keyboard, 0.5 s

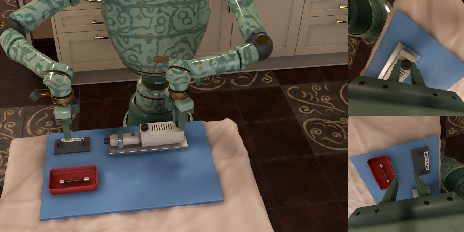R -332 1030 1143, -1 100 0, -14 0 99, 42. L 21 1080 1239, 1 100 1, 48 0 -88, 24. Base. Camera 1949, 0 65 76, 100 0 0

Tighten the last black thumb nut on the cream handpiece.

L> e14 x6
